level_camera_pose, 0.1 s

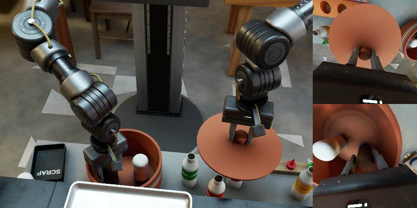R -138 880 556, 0 100 0, -76 0 -65, 52. L 210 724 551, 0 100 0, -98 0 22, 33. Base. Camera 963, 0 74 68, 100 0 0
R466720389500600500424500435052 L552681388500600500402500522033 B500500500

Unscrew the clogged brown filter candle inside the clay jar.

R466720389500600500402500482052 L552680388500600500402500522000
